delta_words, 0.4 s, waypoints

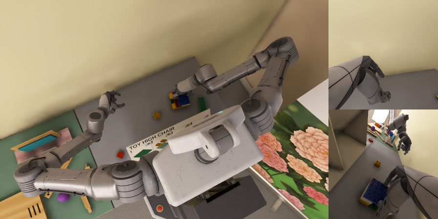R 147 1281 519, -1 100 -3, -98 -1 -22, 30, tips 14 18 120, 17 80 122, 7 48 68, -11 46 60. L -187 1223 476, 61 73 30, 45 0 -89, 27, tips 14 -21 134, 16 -81 135, 7 -47 80, -11 -43 71. Base. Camera 1335, 3 94 33, 100 -4 0

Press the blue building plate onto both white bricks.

R right 1 up 1 near 1 open 5t499497503i499503502m500500500r500500500 L up 1 close 1t500500500i500500500m500500500r500500500 B500500500
